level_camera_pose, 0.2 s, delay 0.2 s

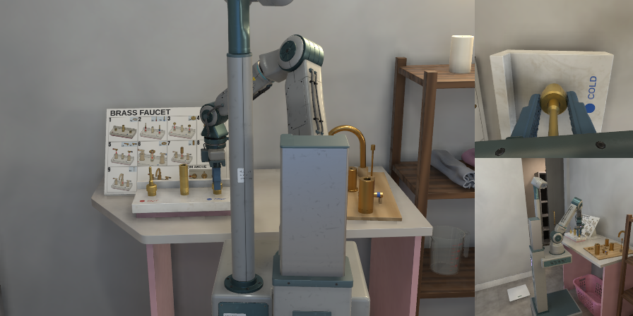R -77 625 1759, 0 100 0, 13 0 -99, 32. Base. Camera 706, -1 29 96, 100 2 0
R481656690500600500513500401032 B500500500

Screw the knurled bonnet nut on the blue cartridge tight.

R481657690500600500489500401022
